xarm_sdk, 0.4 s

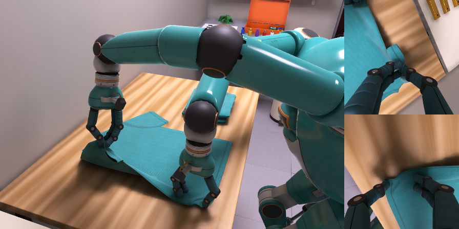R 414 273 20, 0 1 -100, 90 -44 0, 49, tips 0 -34 146, 12 32 147, -12 32 147. L 663 217 127, 5 25 -97, 71 67 22, 0, tips 0 6 147, 12 -5 147, -12 -6 147. Base. Camera 403 811 572, 12 -86 -50, -99 -15 2
right.set_servo_cartesian([413.7, 272.8, 20.2, -179.9, -0.5, 64.1])
right.set_gripper_position(330)
right.move_thumb(0.0, -33.7, 145.6)
right.move_index(11.5, 32.5, 146.9)
right.move_middle(-11.5, 32.1, 146.9)
left.set_servo_cartesian([662.9, 216.9, 127.1, 167.4, -8.4, 135.4])
left.set_gripper_position(0)
left.move_thumb(0.0, 6.3, 146.5)
left.move_index(11.5, -5.3, 147.4)
left.move_middle(-11.5, -5.6, 147.4)
base.move(0.0, 0.0, 0.0)

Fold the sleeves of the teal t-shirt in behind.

right.set_servo_cartesian([414.1, 272.7, 16.2, -180.0, -0.4, 64.1])
right.set_gripper_position(287)
right.move_thumb(0.0, -29.4, 145.5)
right.move_index(11.5, 27.2, 146.8)
right.move_middle(-11.5, 27.6, 146.7)
left.move_thumb(0.0, -25.4, 125.9)
left.move_index(11.5, 19.2, 133.7)
left.move_middle(-11.5, 19.1, 133.7)
